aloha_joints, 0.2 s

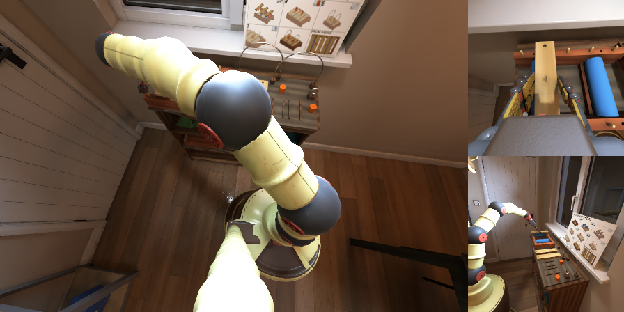R joints -57 18 27 64 -40 56 77, 567 555 125, 63 -2 -78, -3 -100 0, 51. Torso joints 23. Base. Camera 30 204 627, 36 4 -93, 12 -99 0
[-0.996, 0.309, 0.474, 1.109, -0.705, 0.976, 1.350, 0.39, 0.023, 0.000, 0.000, 0.000]

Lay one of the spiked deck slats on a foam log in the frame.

[-0.999, 0.317, 0.480, 1.108, -0.715, 0.973, 1.359, 0.31, 0.023, 0.000, 0.000, 0.000]
